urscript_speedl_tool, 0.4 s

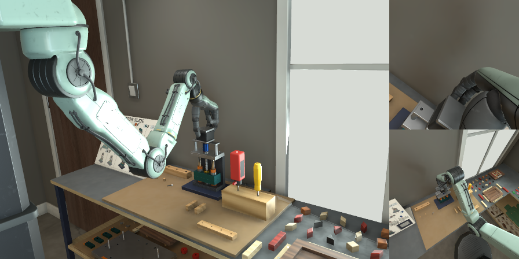R 22 358 1326, 1 100 1, 63 -1 78, 66, tips 19 13 149, 31 99 150, 8 99 150, -13 49 79. Base. Camera 641, -1 26 97, 100 6 0

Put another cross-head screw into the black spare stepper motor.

speedl(in_tool([0.038, -0.010, -0.077, 0.00, -0.02, -0.10]), a=5)
rq_move(109)
set_thumb([0.000, 0.000, 0.000])
set_index([0.000, 0.000, 0.000])
set_middle([0.000, 0.000, 0.000])
set_ring([0.000, 0.000, 0.000])
set_base([0.000, 0.000, 0.000])
